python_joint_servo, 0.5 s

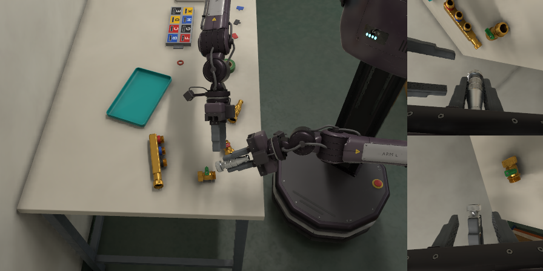R joints 59 81 -76 113 -27 -2 3, 543 -248 967, 60 47 -65, -66 -16 -73, 55. L joints 41 12 -69 86 -7 -29 95, 561 -200 943, 61 -69 -40, 30 66 -69, 24. Torso joints 754. Camera 1038 111 1902, -44 -37 -82, -60 80 -4
right.servo_j([1.024, 1.406, -1.331, 1.980, -0.465, -0.037, 0.049])
right.gripper.move(0.055)
left.servo_j([0.719, 0.202, -1.213, 1.502, -0.118, -0.510, 1.666])
left.gripper.move(0.024)
torso.move(0.754)

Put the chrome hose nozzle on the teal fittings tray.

right.servo_j([1.059, 1.234, -1.425, 1.832, -0.410, -0.078, 0.008])
right.gripper.move(0.052)
left.servo_j([0.719, 0.203, -1.213, 1.506, -0.117, -0.512, 1.666])
left.gripper.move(0.000)
